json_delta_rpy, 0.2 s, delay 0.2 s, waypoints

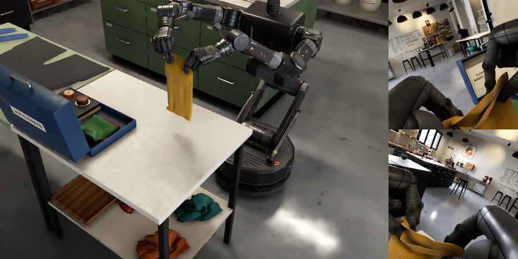R 749 -86 325, 32 44 -84, 83 30 47, 0, tips 16 38 126, 25 52 126, 9 50 127, -10 43 56, -22 42 51. L 748 -3 311, 34 -46 -82, -86 19 -47, 0, tips 13 -38 125, 26 -48 125, 5 -51 125, -10 -43 56, -22 -42 51. Base. Camera 1814 775 1044, -65 -45 -61, -59 81 3

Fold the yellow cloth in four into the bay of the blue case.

{"right": {"position": {"x": 2.9, "y": -4.7, "z": -2.5}, "rotation": {"roll": 0.3, "pitch": -0.3, "yaw": 0.4}, "thumb": {"thumb_x": 1.4, "thumb_y": 26.9, "thumb_z": -11.1}, "index": {"index_x": -3.9, "index_y": -11.6, "index_z": -4.9}, "middle": {"middle_x": -4.0, "middle_y": -13.2, "middle_z": -7.3}, "ring": {"ring_x": -0.5, "ring_y": -0.7, "ring_z": -0.2}, "little": {"little_x": 0.6, "little_y": -0.8, "little_z": 0.3}}, "left": {"position": {"x": 2.4, "y": -4.0, "z": -2.3}, "rotation": {"roll": 0.4, "pitch": 0.1, "yaw": 0.0}, "thumb": {"thumb_x": 4.9, "thumb_y": -25.2, "thumb_z": -10.4}, "index": {"index_x": -5.0, "index_y": 10.4, "index_z": -4.5}, "middle": {"middle_x": 1.0, "middle_y": 10.7, "middle_z": -5.9}, "ring": {"ring_x": -0.2, "ring_y": -0.3, "ring_z": -0.3}, "little": {"little_x": 0.7, "little_y": 0.8, "little_z": 0.3}}, "base": {"forward": 25.8, "left": -27.9, "turn_left": 0.0}}
